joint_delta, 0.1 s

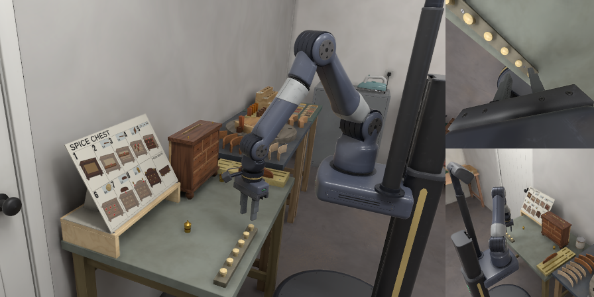R joints -51 51 91 0 38 -9, 342 350 107, 0 0 -100, 87 -50 0, 36. Torso joints 537. Base. Camera 75 1303 685, 34 -88 -35, -92 -38 5

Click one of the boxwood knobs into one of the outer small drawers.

R500500500499501501500 B500501500
